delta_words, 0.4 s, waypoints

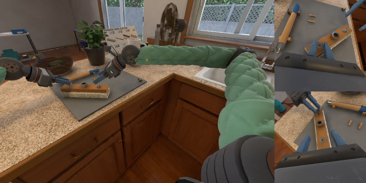R -199 285 532, -82 57 3, 4 0 100, 70. L -371 311 535, 59 59 56, 69 0 -73, 23. Base. Camera 406, 0 57 82, 100 0 0

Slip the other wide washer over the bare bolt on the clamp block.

R right 0 L down 8 tipaway 0 close 2 B500500500
